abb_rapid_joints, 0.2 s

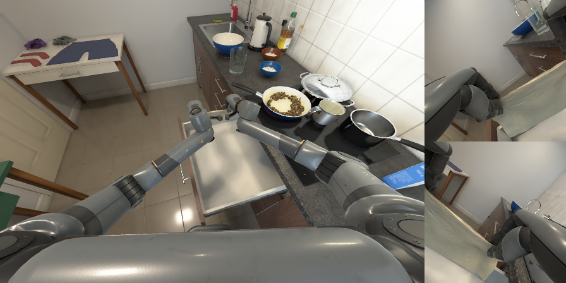R joints 39 38 -56 80 3 -32 62, 724 -109 941, 38 11 -92, 89 23 40, 0, tips 16 36 125, 24 50 125, 6 51 125, -13 48 121. L joints 31 13 -45 78 -27 -66 75, 683 59 947, 39 10 -91, -89 -23 -40, 0, tips 17 -37 124, 24 -51 125, 6 -49 125, -13 -48 121. Torso joints 746. Base. Head -2 55. Camera 123 -2 1489, 57 -2 -82, -3 -100 0
T_ROB_R: MoveAbsJ [38.9,37.8,-55.8,80.0,3.1,-31.6,62.5], vmax, fine, tool0;
T_ROB_R: g_MoveTo 0.0;
T_ROB_R: Set_thumb [15.8,36.3,124.7];
T_ROB_R: Set_index [23.7,49.8,124.7];
T_ROB_R: Set_middle [5.6,51.1,125.3];
T_ROB_R: Set_ring [-12.6,47.6,120.8];
T_ROB_L: MoveAbsJ [31.0,12.9,-45.1,78.1,-27.0,-66.4,75.4], vmax, fine, tool0;
T_ROB_L: g_MoveTo 0.0;
T_ROB_L: Set_thumb [16.6,-37.5,124.2];
T_ROB_L: Set_index [23.8,-51.4,125.1];
T_ROB_L: Set_middle [5.6,-49.1,125.5];
T_ROB_L: Set_ring [-12.6,-47.7,121.4];
Set_torso [745.7];
Set_base [0.0,0.0,0.0];
Set_head [-1.9,55.1];

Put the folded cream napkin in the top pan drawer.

T_ROB_R: MoveAbsJ [41.2,33.4,-57.3,71.2,4.4,-28.7,60.9], vmax, fine, tool0;
T_ROB_R: g_MoveTo 0.6;
T_ROB_R: Set_thumb [19.8,61.7,115.1];
T_ROB_R: Set_index [22.8,36.4,119.1];
T_ROB_R: Set_middle [5.6,43.4,121.2];
T_ROB_R: Set_ring [-12.1,47.6,120.5];
T_ROB_L: MoveAbsJ [32.8,11.7,-44.7,70.8,-25.6,-61.7,77.2], vmax, fine, tool0;
T_ROB_L: Set_thumb [20.0,-61.8,114.8];
T_ROB_L: Set_index [22.9,-35.9,118.4];
T_ROB_L: Set_middle [5.6,-41.6,121.5];
T_ROB_L: Set_ring [-12.1,-47.6,121.4];
Set_base [-0.1,0.0,0.0];
